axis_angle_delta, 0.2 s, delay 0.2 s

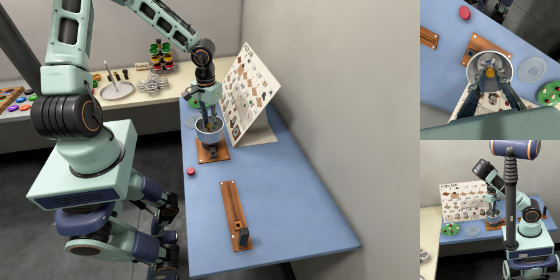R 374 194 922, 1 0 -100, -70 72 0, 24. Base. Camera 320 -415 1435, 6 71 -70, 99 -14 -5

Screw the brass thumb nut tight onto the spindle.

position: 0.0 0.1 -0.1; rotation: -0.01 0.01 -1.00 24.5; gripper: 1.3
base: 0.0 0.0 0.0
